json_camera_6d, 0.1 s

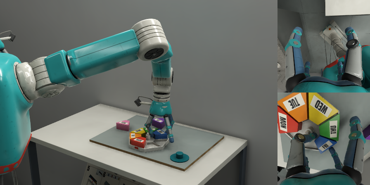R 76 148 1426, -4 96 27, 88 -10 46, 48, tips 0 -31 123, 82 0 119, 0 30 123, -84 0 118. L -520 -81 1400, 2 95 31, 99 -5 9, 126, tips 0 73 123, 73 0 123, 0 -73 123, -73 0 123. Base. Camera 621, -3 -95 -31
{"right": {"position": [0.076, 0.148, 1.426], "rotation": [-0.464, -0.258, 0.847, 0.885, -0.095, 0.456], "gripper": 0.048, "thumb": [0.000, -0.031, 0.123], "index": [0.082, 0.000, 0.119], "middle": [0.000, 0.030, 0.123], "ring": [-0.084, 0.000, 0.118]}, "left": {"position": [-0.520, -0.081, 1.400], "rotation": [-0.099, -0.302, 0.948, 0.995, -0.052, 0.087], "gripper": 0.126, "thumb": [0.000, 0.073, 0.123], "index": [0.073, 0.000, 0.123], "middle": [0.000, -0.073, 0.123], "ring": [-0.073, 0.000, 0.123]}, "base": [0.000, 0.000, 0.000]}

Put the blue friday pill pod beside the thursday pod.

{"right": {"position": [0.075, 0.134, 1.421], "rotation": [-0.464, -0.259, 0.847, 0.885, -0.095, 0.456], "gripper": 0.051, "thumb": [0.000, -0.033, 0.123], "index": [0.081, 0.000, 0.119], "middle": [0.000, 0.030, 0.123], "ring": [-0.084, 0.000, 0.118]}, "left": {"position": [-0.520, -0.081, 1.400], "rotation": [-0.099, -0.303, 0.948, 0.995, -0.052, 0.087], "gripper": 0.126, "thumb": [0.000, 0.073, 0.123], "index": [0.073, 0.000, 0.123], "middle": [0.000, -0.073, 0.123], "ring": [-0.073, 0.000, 0.123]}, "base": [0.000, 0.000, 0.000]}
